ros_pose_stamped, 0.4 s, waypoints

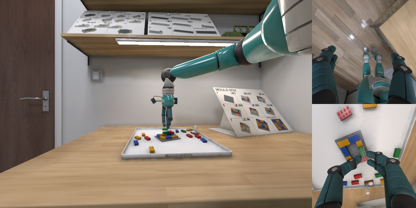R 476 -471 62, 7 -5 -100, 78 -62 8, 12, tips 0 -14 145, 12 14 147, -12 15 147. L 470 156 219, 0 0 -100, 0 -100 0, 126, tips 0 75 145, 12 -74 147, -12 -74 147. Base. Head -46 0. Camera 158 -64 162, 70 -72 0, -72 -70 0
right_pose: {position: {x: 0.4757, y: -0.4713, z: 0.0619}, orientation: {x: 0.900, y: 0.434, z: 0.022, w: 0.035}}
right_gripper: {position: 0.0116}
right_thumb: {thumb_x: 0.0000, thumb_y: -0.0144, thumb_z: 0.1450}
right_index: {index_x: 0.0115, index_y: 0.0138, index_z: 0.1468}
right_middle: {middle_x: -0.0115, middle_y: 0.0149, middle_z: 0.1471}
left_pose: {position: {x: 0.4698, y: 0.1561, z: 0.2194}, orientation: {x: 1.000, y: 0.000, z: 0.000, w: 0.000}}
left_gripper: {position: 0.1261}
left_thumb: {thumb_x: 0.0000, thumb_y: 0.0751, thumb_z: 0.1454}
left_index: {index_x: 0.0115, index_y: -0.0741, index_z: 0.1465}
left_middle: {middle_x: -0.0115, middle_y: -0.0741, middle_z: 0.1465}
base: {forward: 0.0000, left: 0.0000, turn_left: 0.000}
head: {pan: -0.800, tilt: -0.001}

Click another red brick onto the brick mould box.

right_pose: {position: {x: 0.4778, y: -0.4735, z: 0.0633}, orientation: {x: 0.901, y: 0.433, z: 0.010, w: 0.021}}
right_gripper: {position: 0.0134}
right_thumb: {thumb_x: 0.0000, thumb_y: -0.0154, thumb_z: 0.1453}
right_index: {index_x: 0.0115, index_y: 0.0145, index_z: 0.1471}
right_middle: {middle_x: -0.0115, middle_y: 0.0153, middle_z: 0.1471}
left_pose: {position: {x: 0.4700, y: 0.1557, z: 0.2191}, orientation: {x: 1.000, y: 0.000, z: 0.000, w: 0.000}}
base: {forward: 0.0000, left: -0.0001, turn_left: 0.000}
head: {pan: -0.798, tilt: -0.001}
